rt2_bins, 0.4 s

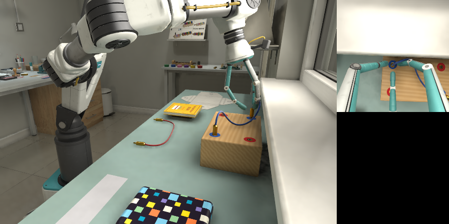R 773 -255 130, 31 -10 -95, -64 -76 -13, 28, tips 0 -21 199, 17 10 199, -17 10 200. Base. Camera 581 -968 340, -10 94 -32, 99 10 0

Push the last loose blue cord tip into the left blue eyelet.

0 128 128 129 131 132 127 214 128 128 128 128 128 128 128 128 128 128 128 128
